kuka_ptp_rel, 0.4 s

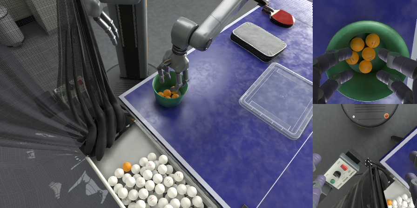R joints 143 38 -133 130 -60 64 159, 366 -56 278, 0 0 -100, 0 100 0, 151, tips 22 -87 176, 22 87 176, -22 87 176, -22 -87 176. L joints 94 86 -110 122 -98 68 -98, 457 280 119, 10 -10 -99, -70 -71 0, 45, tips 22 32 176, 22 -32 176, -22 -32 176, -22 32 176. Torso joints 642. Camera 1031 229 823, -54 -1 -84, -6 100 3

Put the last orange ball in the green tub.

R: PTP_REL {A1 0.18, A2 -0.07, A3 0.04, A4 0.15, A5 0.09, A6 -0.04, A7 0.13}
L: PTP_REL {A1 5.70, A2 -13.76, A3 -2.96, A4 -8.86, A5 3.78, A6 -0.60, A7 3.69}
L: GRIP(44.8)
